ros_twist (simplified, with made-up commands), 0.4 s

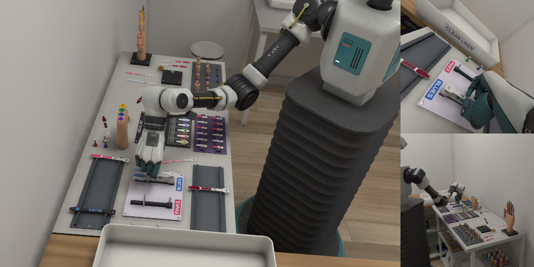R 596 -255 43, 0 0 -100, 76 65 0, 0, tips 18 36 106, 19 56 107, 7 44 66, -10 42 59, -21 41 53. Base. Camera 1146 329 854, -61 -48 -63, -68 72 11

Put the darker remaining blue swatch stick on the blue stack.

twist: {linear: {x: -0.001, y: -0.001, z: -0.019}, angular: {x: -0.01, y: 0.00, z: 0.02}}
gripper: {position: 0.000}
thumb: {thumb_x: 0.000, thumb_y: 0.000, thumb_z: 0.000}
index: {index_x: 0.000, index_y: 0.000, index_z: 0.000}
middle: {middle_x: 0.000, middle_y: 0.000, middle_z: 0.000}
ring: {ring_x: 0.000, ring_y: 0.000, ring_z: 0.000}
little: {little_x: 0.000, little_y: 0.000, little_z: 0.000}
cmd_vel: {linear: {x: 0.000, y: 0.000}, angular: {z: 0.000}}
